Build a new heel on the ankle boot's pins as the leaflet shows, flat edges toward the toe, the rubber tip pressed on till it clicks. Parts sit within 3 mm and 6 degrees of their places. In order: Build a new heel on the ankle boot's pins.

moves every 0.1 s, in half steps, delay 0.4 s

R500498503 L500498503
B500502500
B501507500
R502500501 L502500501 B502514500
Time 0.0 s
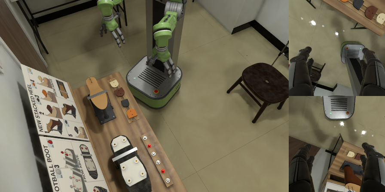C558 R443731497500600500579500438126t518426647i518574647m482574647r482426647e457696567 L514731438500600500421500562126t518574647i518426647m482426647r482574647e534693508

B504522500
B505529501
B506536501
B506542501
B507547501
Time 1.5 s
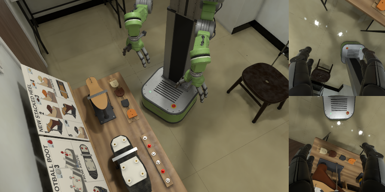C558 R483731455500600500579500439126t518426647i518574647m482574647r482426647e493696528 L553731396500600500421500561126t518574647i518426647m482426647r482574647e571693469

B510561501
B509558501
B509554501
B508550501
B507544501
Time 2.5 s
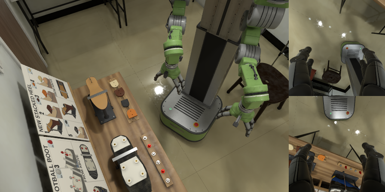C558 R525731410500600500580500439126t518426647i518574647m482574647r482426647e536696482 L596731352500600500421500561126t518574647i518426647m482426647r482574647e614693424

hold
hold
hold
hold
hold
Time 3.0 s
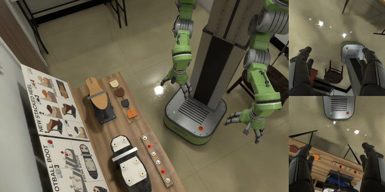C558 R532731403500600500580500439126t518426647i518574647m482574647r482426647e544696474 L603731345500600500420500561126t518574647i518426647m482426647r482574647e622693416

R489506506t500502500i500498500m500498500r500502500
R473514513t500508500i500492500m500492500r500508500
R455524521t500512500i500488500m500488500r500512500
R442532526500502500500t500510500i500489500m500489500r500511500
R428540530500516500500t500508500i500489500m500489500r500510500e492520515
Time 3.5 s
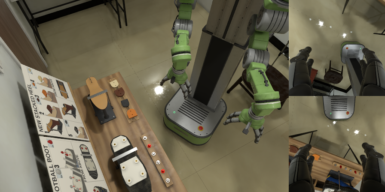C558 R531731403500600500580500439126t518426647i518574647m482574647r482426647e544696474 L602731345500600500420500561126t518574647i518426647m482426647r482574647e622693416

R420544531499534502500t500506500i500489500m500489500r500511500e492514515
R416546535499554502500t500505500i500489500m500489500r500511500
R415548537500566503500t500506500i500496500m500496500r500504500
R412548540502576501500t500507500i500496500m500496500r500504500
R412548543502582501500t500499500i500495500m500495500r500505500
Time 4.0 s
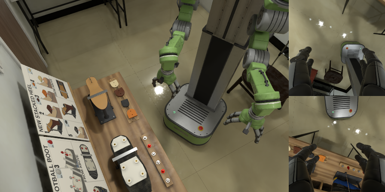C558 R517739409501600500575500434099t518441647i518557647m482557647r482443647e542700477 L602731345500600500420500561126t518574647i518426647m482426647r482574647e622693416

R412546545500586503500t500512500i500475497m500475497r500525497
R414546544500588503500t500502500i500500499m500500499r500500499
R414548544499590502500t500502499i500507500m500507500
R412548543500590503500r500488501
R412548543500586503500i500505500m500505500e467516492
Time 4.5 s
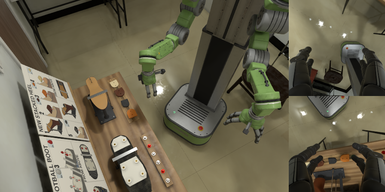C558 R495751418501600500521500402082t518448647i518546647m482546647r482454647e539708477 L603731345500600500420500561126t518574647i518426647m482426647r482574647e622693416

R413546541500580503500e463512491 Le500498500
R419544538500572503500
R427540535500560503500
R438534528500546503500
R449530525499536502500
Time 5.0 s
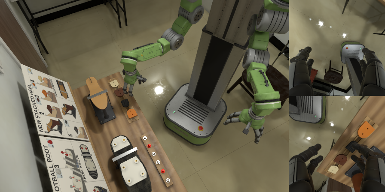C558 R472764428501600500447500415080t518452646i518548647m482548647r482452647e532715476 L602731345500600500420500561126t518574647i518426647m482426647r482574647e622693416

R460524518499522502500
R473518513500512503500
R486510507
R497502503
hold
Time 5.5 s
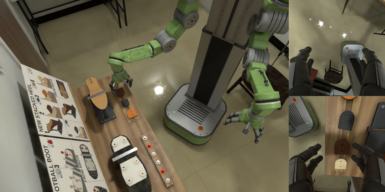C558 R455774436501600500415501447080t518452646i518548647m482548647r482452647e522717474 L602731345500600500420500561126t518574647i518426647m482426647r482574647e622693416

hold
hold
hold
R502498501
hold
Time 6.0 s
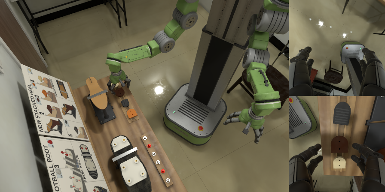C558 R452776437500600500414500450080t518452646i518548647m482548647r482452647e520717474 L602731345500600500420500561126t518574647i518426647m482426647r482574647e622693416

hold
R496506499
R490514496
R488516495
R491512495
R496506499
R500502500
hold
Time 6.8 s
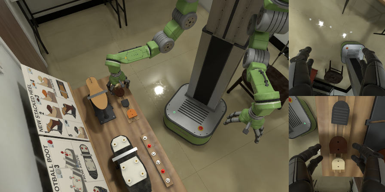C558 R451778436500600500414500449080t518452646i518548647m482548647r482452647e519717473 L602731345500600500420500561126t518574647i518426647m482426647r482574647e622693416

hold
R502510501t500504500i500497500m500497500r500502500
R502520501498502499500t500510500i500491500m500491500r500508500
R502522501t500512500i500488500m500488500r500511500
R500518500500500500500t500512500i500488500m500488500r500511500
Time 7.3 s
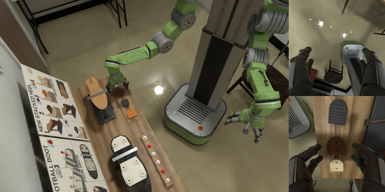C558 R450779436500600500414500449080t518452646i518548647m482548647r482452647e518717473 L602731345500600500420500561126t518574647i518426647m482426647r482574647e622693416

R503514500t500504500i500495500m500495500r500510500
R503510500t500504500i500495500m500495500r500505500
R502504501t500502500
R502502501t500507499i500489498m500488498r500511498
Rt500512497i500482496m500481496r500519496
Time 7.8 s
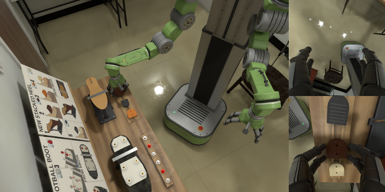C558 R450784436501600500413500450054t518466646i518536647m482536647r482463647e517718472 L602731345500600500420500561126t518574647i518426647m482426647r482574647e622693416

Rt500514497i500480495m500479495r500522495
R502498501m500479495
R500494503t500513497r500521495
R499484502500496500500
R497472500500488500500
R496460499500472500500
R496452499500456500500
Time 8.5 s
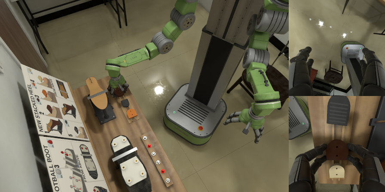C558 R450785436500600500414500450048t519469646i518533646m482534646r482466647e518718472 L602731345500600500420500561126t518574647i518426647m482426647r482574647e622693416

R493442499500438500500
R491436498500424500500
R491432498500414500500
R491432498500406500500
R491434498501404498500
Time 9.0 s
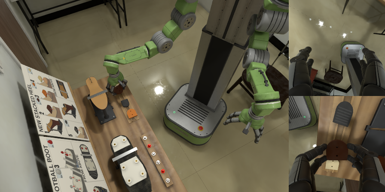C558 R449776435500600500428500431048t519469646i518533646m482534646r482466647e517717472 L602731345500600500420500561126t518574647i518426647m482426647r482574647e622693416

R491436495501404498500
R490438494500404500500
R488440492500402500500
R485440492500402500500
R484442488500404500500
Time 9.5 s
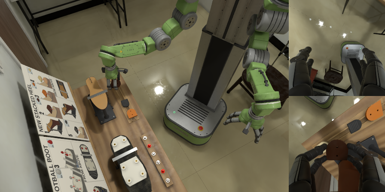C558 R447761435500600500491500400048t519469646i518533646m482534646r482466647e514710471 L602731345500600500420500561126t518574647i518426647m482426647r482574647e622693416

R478444486500404500500
R473448482500404500500
R464454477500404500500
R457460470500404500500
R451472465500410500500
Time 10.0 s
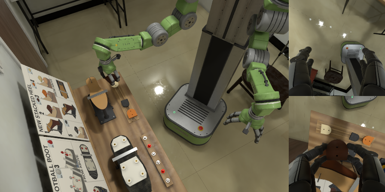C558 R442744432500600500575500434048t519469646i518533646m482534646r482466647e509699468 L602731345500600500420500561126t518574647i518426647m482426647r482574647e622693416

R451488465499418502500
R455500469499434502500
R463508473499448502500
R473510479497466503500
R482512487499482504500
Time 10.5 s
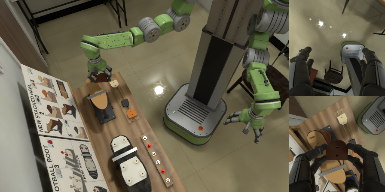C558 R432735424501600500599499511048t519469646i518533646m482534646r482466647e499685462 L602731345500600500420500561126t518574647i518426647m482426647r482574647e622693416

R492508493
hold
hold
hold
R491498516500498500500
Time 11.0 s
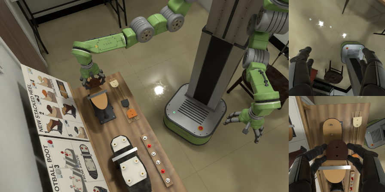C558 R423737419501600501590499544048t519469646i518533646m482534646r482466647e491680457 L602731345500600500420500561126t518574647i518426647m482426647r482574647e622693416

R482500530500496500500
R473500543498496499500
R469500547500496500500
R472500542499496502500
R482502530499496502500
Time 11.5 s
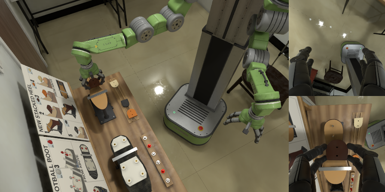C558 R423737419500600500590500544048t519469646i518533646m482534646r482466647e490680457 L602731345500600500420500561126t518574647i518426647m482426647r482574647e622693416

R491504516
R499508507
R503512500
R503514500
R503518500e500500497
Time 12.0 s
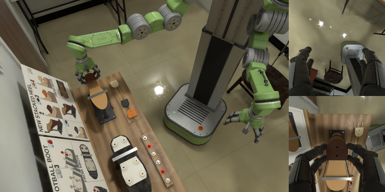C558 R416738429500600499588500548048t519469646i518533646m482534646r482466647e486679461 L602731346500600500420500561126t518574647i518426647m482426647r482574647e622693416

R504524501
R504526501
R503524503
R502512501
hold
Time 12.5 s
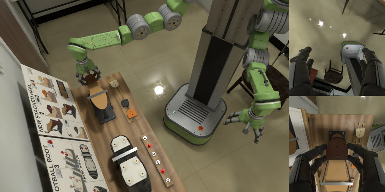C558 R415742429500600500588500548048t519469646i518533646m482534646r482466647e486680461 L602731345500600500420500561126t518574647i518426647m482426647r482574647e622693416

hold
Rt500509498i500486497m500484497r500516497
Rt500503499i500495499m500495499r500505499
Rt500499500i500501500m500501500r500499500
Rt500499500i500501500m500501500r500499500
Rt500499500i500502500m500502500r500499500
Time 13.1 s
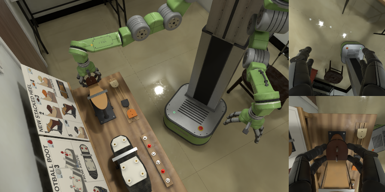C558 R415747429500600500588500548050t519468646i518533646m482535646r482465647e486682461 L602731345500600500420500561126t518574647i518426647m482426647r482574647e622693416

Rt500498500i500502500m500502500r500498500
Rt500493500i500505500m500505500r500495500
Rt500489500i500510500m500510500r500490500
Rm500507500r500493500
Rt500495500
hold
Rm500501500
R503496500
R503494500
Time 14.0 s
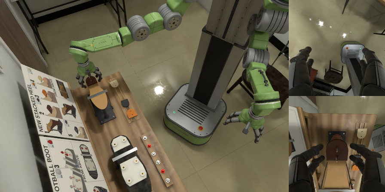C558 R415747430500600500588500548071t519457646i518543646m482544646r482456647e486682461 L602731345500600500420500561126t518574647i518426647m482426647r482574647e622693416

R503490500
R503482503
R504472501
R520464496
R538460490
R560458486
